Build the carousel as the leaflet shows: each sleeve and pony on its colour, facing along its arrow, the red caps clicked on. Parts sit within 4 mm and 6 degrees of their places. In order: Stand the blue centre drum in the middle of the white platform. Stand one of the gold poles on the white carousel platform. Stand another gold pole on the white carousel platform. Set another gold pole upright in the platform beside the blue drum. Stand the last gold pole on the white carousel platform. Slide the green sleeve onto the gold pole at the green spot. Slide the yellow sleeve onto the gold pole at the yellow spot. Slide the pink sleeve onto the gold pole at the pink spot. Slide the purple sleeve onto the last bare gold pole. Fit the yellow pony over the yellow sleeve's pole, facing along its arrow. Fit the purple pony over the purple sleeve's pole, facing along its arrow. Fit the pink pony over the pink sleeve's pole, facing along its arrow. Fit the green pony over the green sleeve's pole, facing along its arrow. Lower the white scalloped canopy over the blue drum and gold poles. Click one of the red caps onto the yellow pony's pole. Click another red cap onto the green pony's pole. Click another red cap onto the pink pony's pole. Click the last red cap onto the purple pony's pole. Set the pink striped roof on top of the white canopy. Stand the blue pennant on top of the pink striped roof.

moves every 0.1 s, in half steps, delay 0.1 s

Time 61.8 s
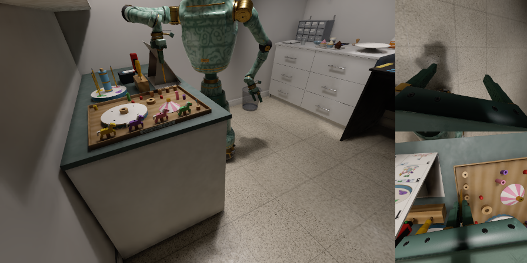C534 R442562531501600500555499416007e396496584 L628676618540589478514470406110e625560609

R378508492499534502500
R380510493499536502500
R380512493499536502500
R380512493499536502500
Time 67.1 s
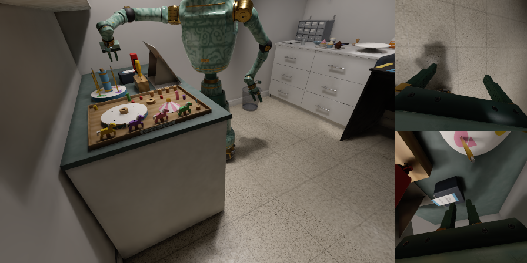C534 R355564577483585550405500468024e384499617 L628676619540589478514470406110e625560609

R498544527511522504500
R501524509506510502500
R501508503
hold
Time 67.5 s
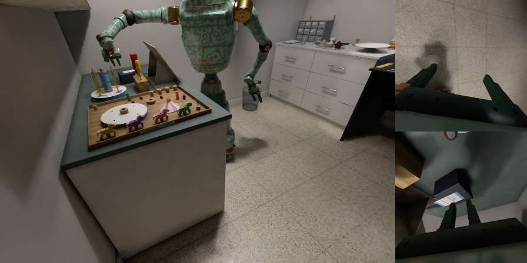C534 R355572582489581558402500482024e384502615 L628676618540589478514470406110e625560609

R500500500
hold
B504505500
B511513500
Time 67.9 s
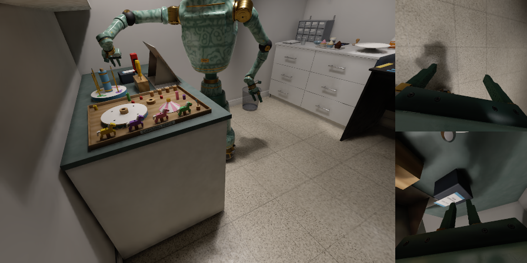C534 R355572582489581558402500482024e384502615 L628676618540589478514470406110e625560609

B518522500
B524530500
B529536500
B533541500
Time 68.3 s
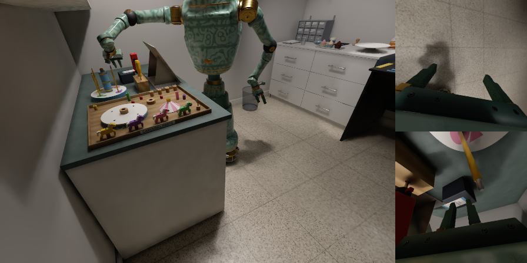C534 R361572571489581558402500482024e390502606 L635676607540589478514470406110e630560600

B533541500
B533541499
B529536499
B524531500
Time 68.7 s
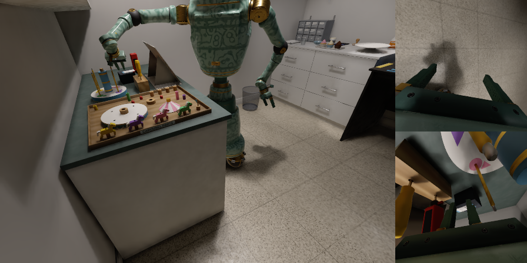C534 R373572553489581558402500482024e401502587 L646676589540589478514470406110e641560582

B518523500
B511513500
B506506500
B506505500
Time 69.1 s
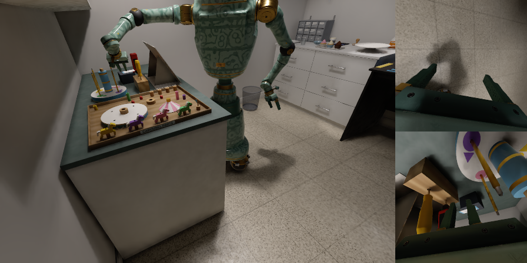C534 R378572544489581558402500482024e408502577 L652676580540589478514470406110e648560571

B511509500
B518515500
B524519500
B529522500
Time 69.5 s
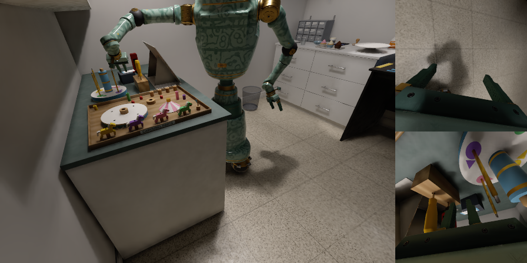C534 R381572538489581558402500482024e410502571 L654676573540589478514470406110e650560566

B533525500
B535527499
B535528499
B533526500
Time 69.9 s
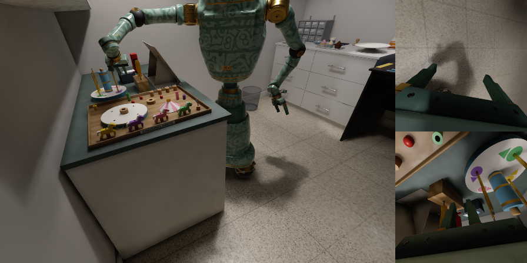C534 R386572521489581558402500482024e415502556 L659676556540589478514470406110e655560550

B531525500
B528522500
B523518500
B516512500
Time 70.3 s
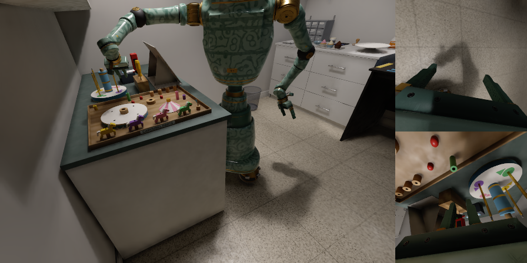C534 R391572506489581558402500482024e420502540 L664676542540589478514470406110e660560534

B509507499
hold
hold
hold
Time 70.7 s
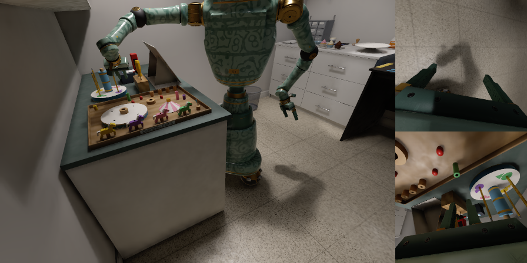C534 R392572503489581558402500482024e422502535 L666676538540589478514470406110e662560528

hold
R500500500500500500516
hold
hold
hold
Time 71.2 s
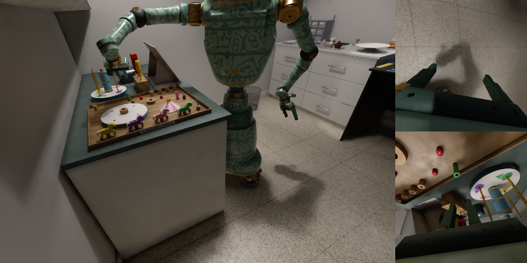C534 R392572503489581558402500482024e422502535 L666676538540589478514470406110e662560529

hold
hold
R500500500
R501516498
R501538498
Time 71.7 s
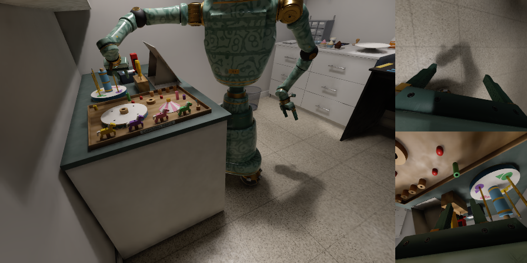C534 R392572503489581558402500483040e422502535 L666676538540589478514470406110e662560529

R500562496
R498576495
R500576496500498500500
R499570497
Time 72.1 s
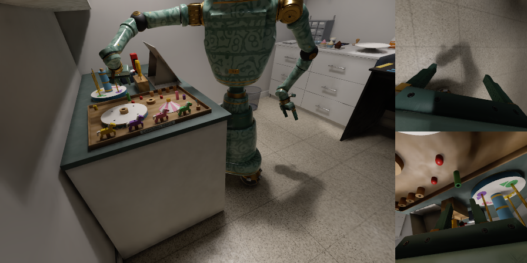C534 R392584502490581558402500483040e423508531 L666676538540589478514470406110e662560529

R501560498
R500546500
R500526500
hold
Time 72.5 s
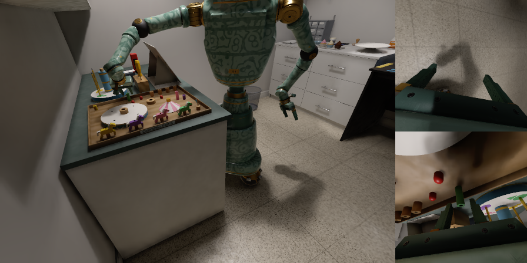C534 R392597501490581558402500482040e425516526 L666676538540589478514470406110e662560529

R500500500
hold
R500500500500500500495
hold
